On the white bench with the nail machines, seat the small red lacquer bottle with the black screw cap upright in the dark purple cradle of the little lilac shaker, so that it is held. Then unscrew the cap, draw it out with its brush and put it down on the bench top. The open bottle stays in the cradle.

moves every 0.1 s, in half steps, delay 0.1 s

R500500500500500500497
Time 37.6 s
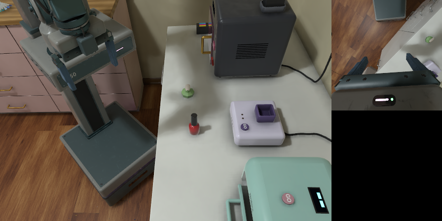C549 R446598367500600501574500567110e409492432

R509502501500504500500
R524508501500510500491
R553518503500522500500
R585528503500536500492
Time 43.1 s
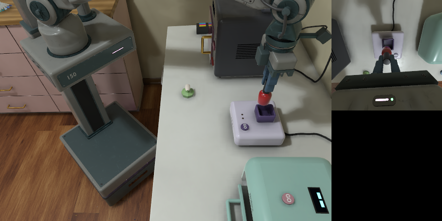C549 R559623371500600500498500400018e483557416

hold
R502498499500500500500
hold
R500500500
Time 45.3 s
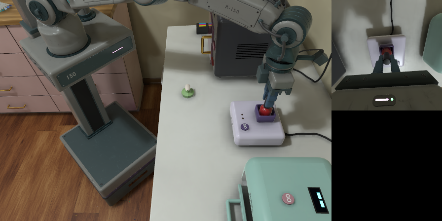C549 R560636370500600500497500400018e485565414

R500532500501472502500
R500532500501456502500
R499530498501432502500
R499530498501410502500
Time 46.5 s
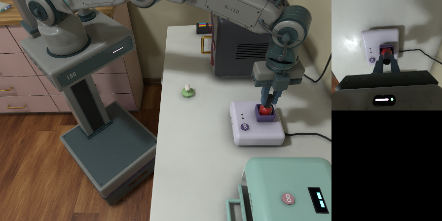C549 R560636369501600500596499529018e483563410

R498510501499378503500
R497510499499378503500
R497510499499378503500
R496510500499378503500
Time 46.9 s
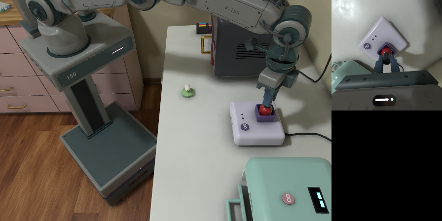C549 R560636369501600500552500586018e482563408

R496510500499378503500
R495510498499378503500
R497510497499378503500
R497510499499378503500
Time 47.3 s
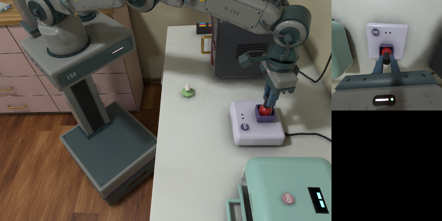C549 R560636370501600500471500596018e481564406

R497510499498378501500
R497510499498378501500
R497510497498378501500
R499510498498378501500
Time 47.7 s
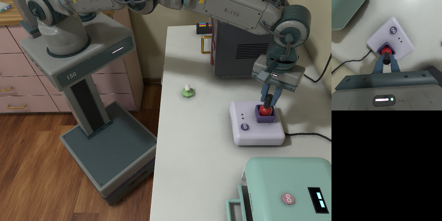C549 R560636370500600500410500543018e480564405

R499510498498378501500
R499510498498382501500
R499508498498402501500
R499504498498426501500
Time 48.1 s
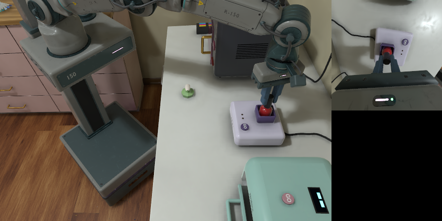C549 R560636370500600500409500457018e480564403

R499496498500458500500
R499488498500482500500
R499472496
R497458499
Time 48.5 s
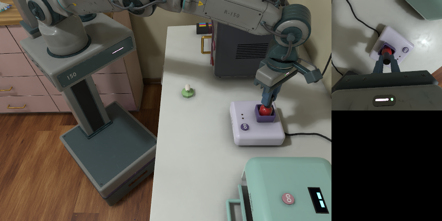C549 R560634369500600500419500441018e479563403

R498450501
R498448501
R500458500
R500472500
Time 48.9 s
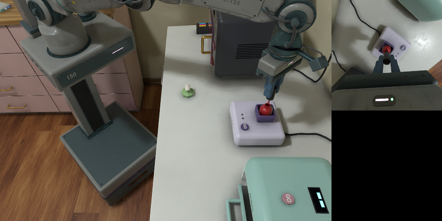C549 R560625369500600500419500441018e479560404

R500486500
hold
hold
hold
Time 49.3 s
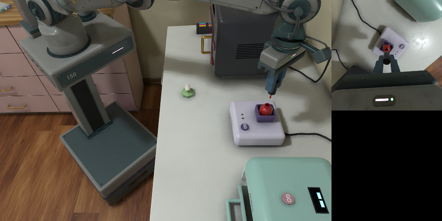C549 R560622369500600500419500441018e479560404

R491498493497500499500
R479498485494498496500
R463500471486494491500
R451504461479490485500
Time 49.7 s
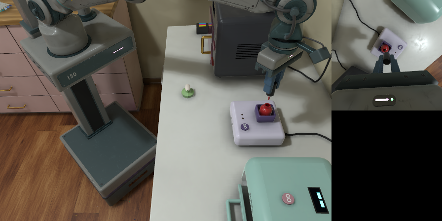C549 R556622367503600495420500440018e474550402

R444512455474486478500
R438520451468484474500
R438532451464482469500
R443540453462480463500
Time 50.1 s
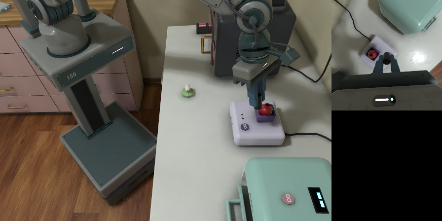C549 R545626356522595476427500432018e459529401

R450544459464478462500
R457546467467480464500
R465548475471482464500e560506582
R469554476471480460500e584542579
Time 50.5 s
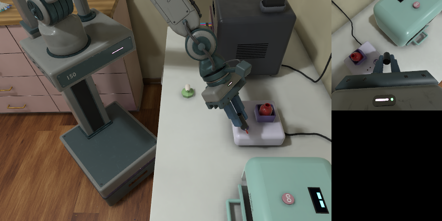C549 R535635349549578461437501423018e461524411

R469558469468480457500e585574548
R468562467468482457500e575596510
R472564472471484460500
R478564481478486466500
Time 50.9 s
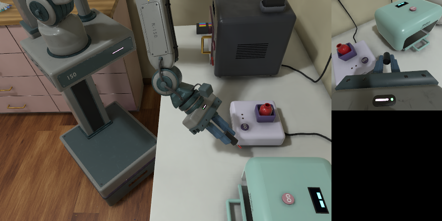C549 R529647344573552455448500415018e476541415

R482564486485488473500
R488556492491492482500
R494548496
R499532498
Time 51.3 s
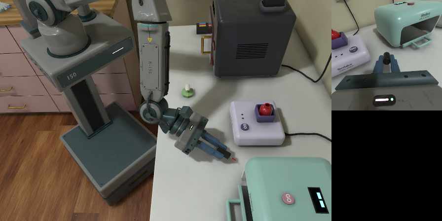C549 R526658341581539456453500412018e480557408

R499520498
hold
R500504500
hold
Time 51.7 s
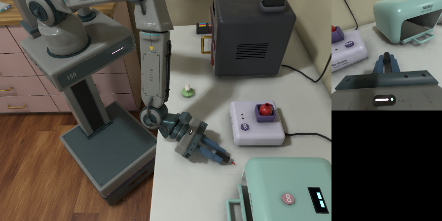C549 R526661341581539456453500412018e481560408

hold
R500502500
R500506500
R498510501
R498510501
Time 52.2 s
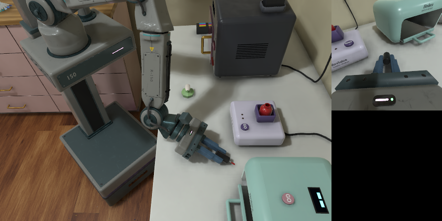C549 R526662341581539456453500412018e481561408

R500500500
R500498500501500502500
hold
hold
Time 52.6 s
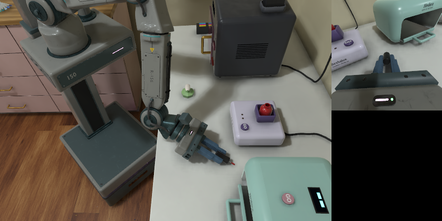C549 R526662341581539456453500412018e481561408

hold
hold
R500500500500500500518
hold
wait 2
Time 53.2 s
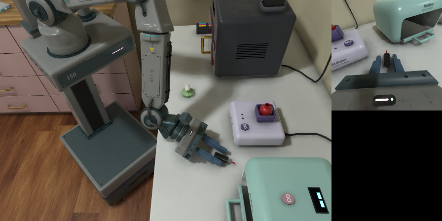C549 R526662341581539456453500412036e481561408

R498500501500500500504
R498492501
R498478501500500500520
R494450502
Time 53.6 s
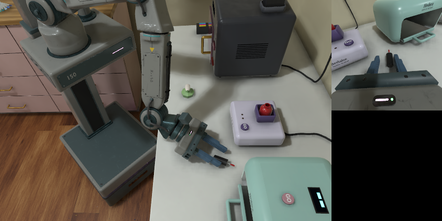C549 R526660341581539456453500412060e481559408

R486424508500500500525
R477408513
R468408517500500500514
R471426513
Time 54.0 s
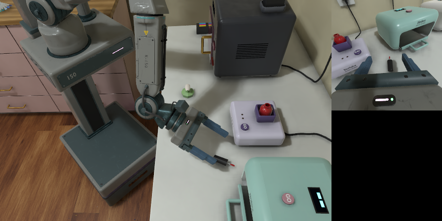C549 R523646343581539456453500412098e476544413

R478450511
R490476506
hold
hold
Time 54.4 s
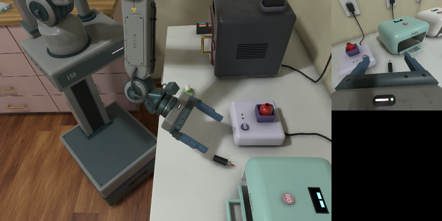C549 R519637345581539456453500412100e473537415

R500500500
hold
hold
hold
